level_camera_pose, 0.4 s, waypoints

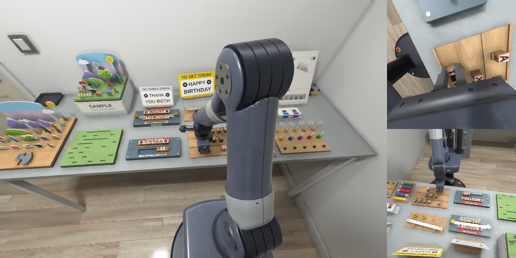R 37 654 396, 0 100 0, -10 0 99, 19. Base. Camera 685, 0 78 62, 100 0 0
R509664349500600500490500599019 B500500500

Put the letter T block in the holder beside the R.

R505651349500600500490500600000
